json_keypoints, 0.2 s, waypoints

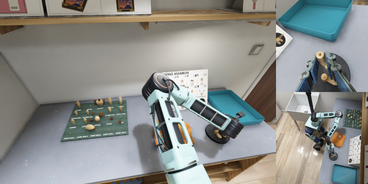R 480 -359 879, 57 -48 -67, -65 -76 -1, 19. Base. Head 3 39. Camera 6 139 1493, 78 4 -63, 5 -100 0
{"arm": {"points": [411.6, -302.0, 958.8, 492.6, -344.4, 878.7, 467.5, -373.9, 878.3]}, "base": [0.0, 0.0, 0.000], "head": [0.050, 0.680]}

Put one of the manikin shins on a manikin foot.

{"arm": {"points": [410.0, -305.5, 955.4, 484.4, -354.9, 874.6, 471.3, -370.4, 874.5]}, "base": [-0.2, -0.1, 0.000], "head": [0.052, 0.680]}
